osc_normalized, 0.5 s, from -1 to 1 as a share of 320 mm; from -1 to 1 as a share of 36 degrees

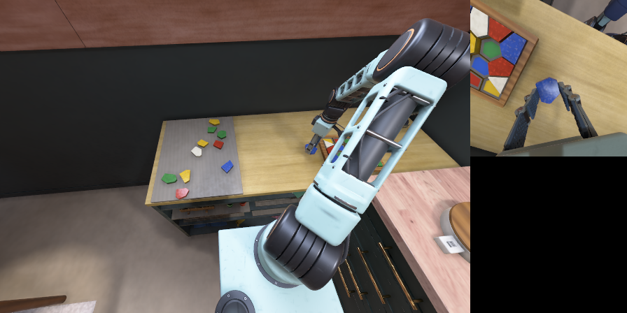R 472 -305 897, 0 0 -100, -62 78 0, 48. Base. Head -6 54. Camera -8 127 1540, 58 -6 -81, -10 -100 0

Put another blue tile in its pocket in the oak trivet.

[0.053, -0.421, 0.000, 0.004, 0.005, 0.665, 0.42, 0.000, 0.000, 0.000, 0.000, 0.000]
